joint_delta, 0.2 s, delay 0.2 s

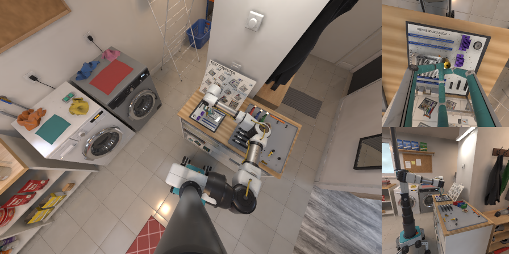R joints 77 13 -85 93 76 -93 22, 567 66 83, 1 0 -100, 56 83 0, 10, tips 0 -9 199, -13 3 195, -7 -10 197. Torso joints 423. Base. Camera 38 12 1062, 33 14 -93, 37 -93 -1

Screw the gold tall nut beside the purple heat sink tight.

R497492502493501495538510t500518493i494486493m523500492 B500500500
